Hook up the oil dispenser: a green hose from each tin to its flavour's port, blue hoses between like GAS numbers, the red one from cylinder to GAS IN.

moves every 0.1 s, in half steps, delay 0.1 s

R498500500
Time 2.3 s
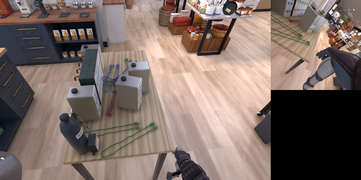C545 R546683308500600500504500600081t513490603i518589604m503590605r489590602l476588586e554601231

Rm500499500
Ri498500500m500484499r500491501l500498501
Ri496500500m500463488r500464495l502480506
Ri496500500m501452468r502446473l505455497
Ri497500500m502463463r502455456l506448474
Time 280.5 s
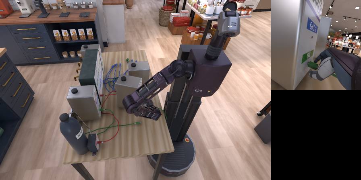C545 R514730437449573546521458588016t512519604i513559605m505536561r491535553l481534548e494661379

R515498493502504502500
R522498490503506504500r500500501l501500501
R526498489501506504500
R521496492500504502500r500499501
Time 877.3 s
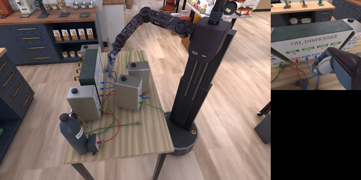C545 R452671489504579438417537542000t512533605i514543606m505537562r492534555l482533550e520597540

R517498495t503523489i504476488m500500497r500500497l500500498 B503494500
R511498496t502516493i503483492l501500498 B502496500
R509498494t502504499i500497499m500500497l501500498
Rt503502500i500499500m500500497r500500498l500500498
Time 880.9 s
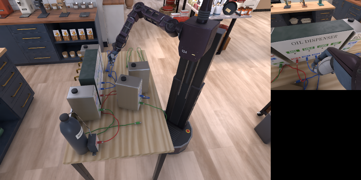C545 R452671489504579438417537542000t511535604i516543605m505537558r492534551l482534546e508591547

R513498495t501503499 B502496500
R513498495 B502496499
R509500496 B502497499
R507500495 B501497500
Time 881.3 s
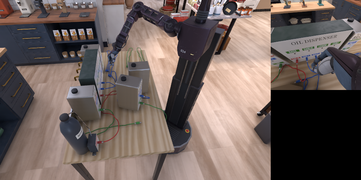C545 R452671489504579438417537542000t511535604i516543605m505537558r492534551l482534546e507591548

R507500495 B501497500
R507498497 B501497500
R508500498 B501498500
R507500497 B501498500
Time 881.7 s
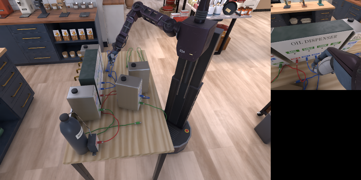C545 R452671489504579438417537542000t511535604i516543605m505537558r492534551l482534546e506591549

hold
R506498497 B501499500
hold
hold
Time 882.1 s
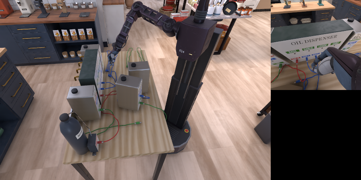C545 R452671489504579438417537542000t511535604i516543605m505537558r492534551l482534546e506590549

hold
R504500497 B500499500
R506500497 B501498500
R509500494 B501497500
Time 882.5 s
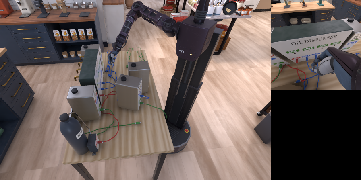C545 R452671489504579438417537542000t511535604i516543605m505537558r492534551l482534546e505590549

R511500494 B502495500
R513500493 B503494500
R515500495 B503493500
R517500493 B503493500
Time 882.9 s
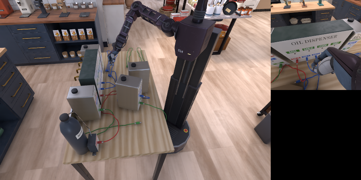C545 R452671489504579438417537542000t511535604i516543605m505537558r492534551l482534546e504590550

R521498494i499496499 B504492500
R523500494 B504491500
R523500492 B504490500
R523500492 B505490500
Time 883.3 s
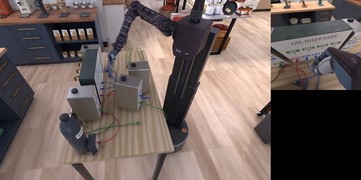C545 R453671489504579438417537542000t511535604i515543605m505537558r492534551l482534546e501590552

R521500494i501497499 B505491500
R523500492 B504491500
R522498490 B504491500
R521498492 B504492499
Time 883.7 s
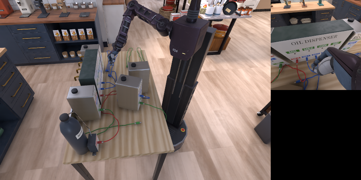C545 R452671489504579438417537542000t510534604i516541605m505537558r492534551l482534546e497589554

R517500493i500498499 B503493499
R515500495 B503494500
R515500495t501503499i500499499 B503494500
R511500496t501503499i499501500m500500501r500500501l500500501 B502496500
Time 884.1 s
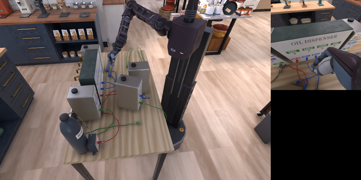C545 R452671489504579438417537542000t510534604i516540605m505537558r492534551l482534546e494589555

R507500495t501503499i500501500 B501497500
hold
R507498497m500500501r500500501l501500501 B501498500
R513498495 B502496500
